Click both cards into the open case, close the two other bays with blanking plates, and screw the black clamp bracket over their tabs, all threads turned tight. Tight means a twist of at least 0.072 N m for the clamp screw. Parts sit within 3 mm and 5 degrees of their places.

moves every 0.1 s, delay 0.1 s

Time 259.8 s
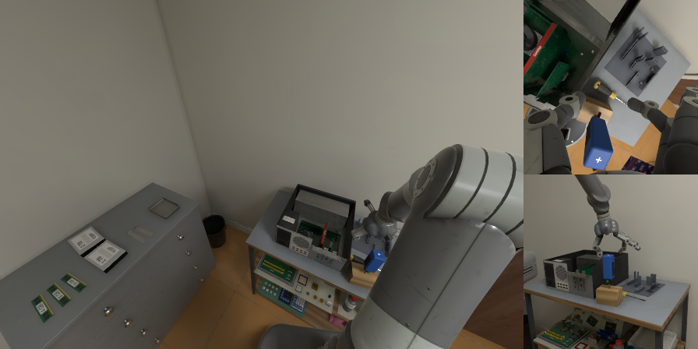C537 R619675360516595526598482505071t500445676i530622659m500539667r470625657e565541285

R520499505504518501500t500512490
R520498506504518501500t500509491m500499499
R520499506504517502500t500503502i500501499m500494498r500498502
R520500506504517502500t500498502i500503497m500500499r500501500
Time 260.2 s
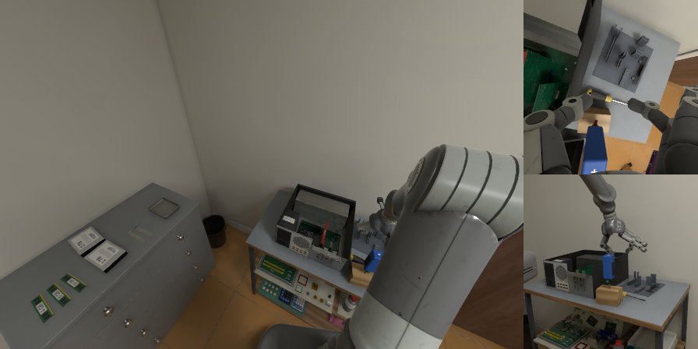C537 R628675363520594526596486477057t500458668i530622659m500538665r470625657e565543289

R520499506504518502500t500502495m500501500
R519499506504518502500t500505496i500502498m500496499r500498501
R519499506503518503500t500501496i500503497m500502501r500499500
R519500505503517503500t500500497i500505496
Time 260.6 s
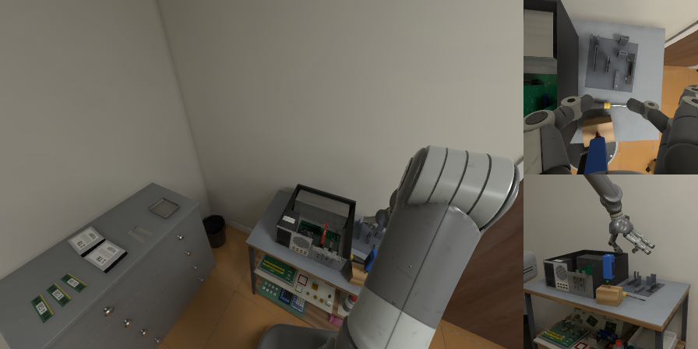C537 R637675365524594526586492450052t500460667i530621660m500535664r470623658e566545294

R519500506503517502500r500502499
R518501505503518503500t500500497i500504496r500501500
R518501506503518503500i500501499r500501500
R519501505503518503500
